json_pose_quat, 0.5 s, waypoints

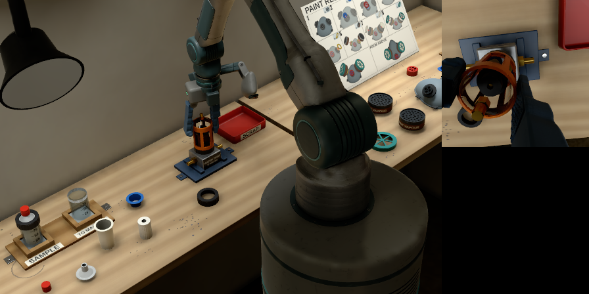R 574 -118 120, 0 -1 -100, -40 -91 1, 58. Base. Camera -734 884 1279, 63 -49 -60, -65 -76 -6
{"arm": {"position": [0.574, -0.118, 0.120], "rotation": [0.005, 0.978, -0.207, 0.002], "gripper": 0.058}, "base": [0.000, 0.000, 0.000]}

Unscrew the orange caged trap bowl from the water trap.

{"arm": {"position": [0.568, -0.118, 0.124], "rotation": [0.002, 0.964, -0.265, 0.003], "gripper": 0.068}}
